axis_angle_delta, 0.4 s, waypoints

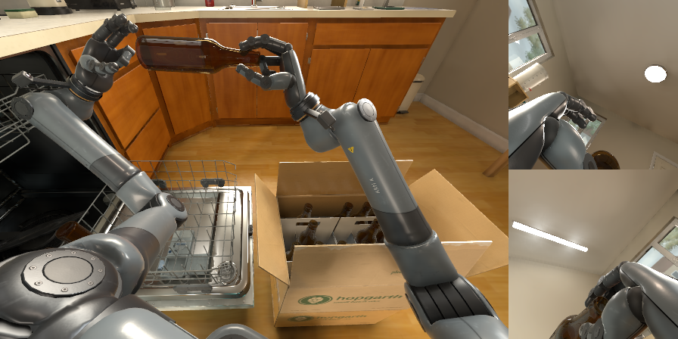R 503 220 903, -35 92 19, 63 8 77, 20, tips 16 27 123, 25 64 124, 6 64 124, -14 43 56. L 433 467 918, 2 -96 27, -78 -18 -59, 84, tips 17 3 123, 28 -97 125, 6 -97 125, -13 -40 66. Base. Head 24 42. Camera 127 34 995, 68 30 -67, 41 -91 0

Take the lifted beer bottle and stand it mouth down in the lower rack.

right position: 0.0 0.0 0.1; rotation: 0.99 -0.09 -0.06 0.3; gripper: 0.6; thumb: 0.3 2.9 -1.1; index: -0.1 -1.5 -0.5; middle: 0.0 -1.5 -0.7; ring: 0.0 0.0 0.0
left position: 0.5 -0.5 -0.8; rotation: -0.86 -0.38 -0.34 2.9; gripper: 8.4; thumb: 0.0 -0.1 0.0; index: 0.0 0.0 0.0; middle: 0.0 0.0 0.0; ring: 0.0 -0.1 -0.1
base: 0.0 0.0 0.0
head: -0.1 0.2
